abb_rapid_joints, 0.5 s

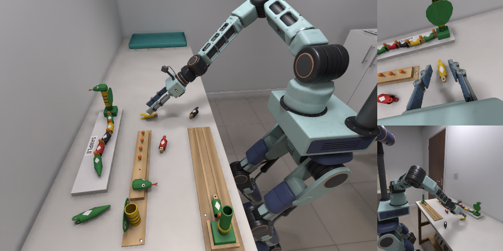R joints 83 67 55 116 14 -14 97, 580 -245 65, 77 6 -64, 7 -100 0, 52. Torso joints 347. Base. Camera 478 553 589, -7 -77 -63, -100 10 -1
MoveAbsJ [83.0,67.3,55.5,115.7,14.0,-13.8,96.7], vmax, fine, tool0;
g_MoveTo 51.9;
Set_torso [346.9];
Set_base [0.0,0.0,0.0];

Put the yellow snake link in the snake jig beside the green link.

MoveAbsJ [82.8,68.0,55.3,115.3,13.5,-14.1,96.6], vmax, fine, tool0;
Set_base [0.1,0.2,0.0];
